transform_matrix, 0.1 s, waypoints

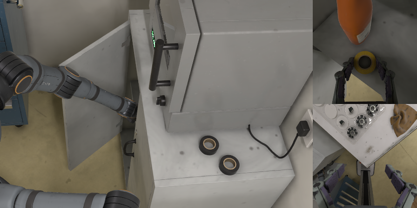R 605 31 1134, 0 0 -100, 0 -100 0, 106. L 229 727 505, 11 56 -82, 98 -18 0, 59. Camera 802 -267 2231, -28 51 -82, 79 60 11
right matrix: 1.000 0.000 -0.002 0.605 0.000 -1.000 -0.002 0.031 -0.002 0.002 -1.000 1.134; gripper: 0.106
left matrix: 0.150 0.983 0.107 0.229 0.808 -0.184 0.560 0.727 0.570 0.002 -0.822 0.505; gripper: 0.059

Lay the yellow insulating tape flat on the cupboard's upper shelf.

right matrix: 1.000 0.000 -0.001 0.605 0.000 -1.000 -0.001 0.031 -0.001 0.001 -1.000 1.134
left matrix: 0.150 0.983 0.105 0.229 0.808 -0.183 0.560 0.727 0.570 0.000 -0.822 0.505; gripper: 0.050
